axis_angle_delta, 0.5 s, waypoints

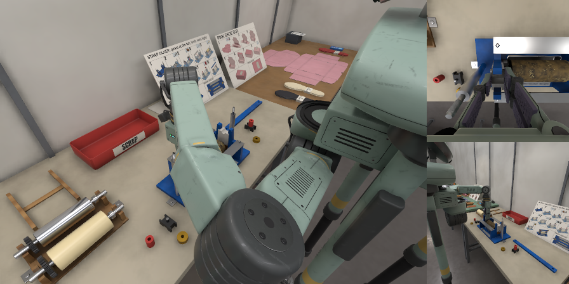R 520 130 918, 0 0 -100, -1 -100 0, 23. Base. Camera 195 463 1385, 44 -62 -65, -81 -59 3

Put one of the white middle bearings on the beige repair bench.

position: 0.0 0.0 4.7; gripper: 1.4
base: 0.0 0.0 0.0
